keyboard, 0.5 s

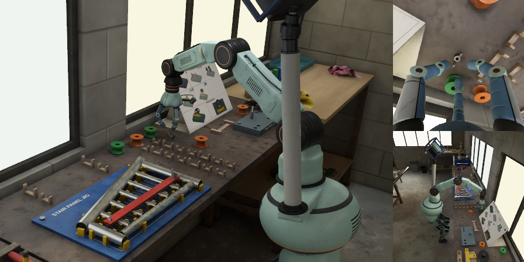R -54 819 2046, 0 100 -1, -53 0 -85, 40, tips 0 -28 147, 24 14 147, -24 14 147. Base. Camera 1707, 3 38 92, 100 -7 0

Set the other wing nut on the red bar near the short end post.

> d4 f30 w2
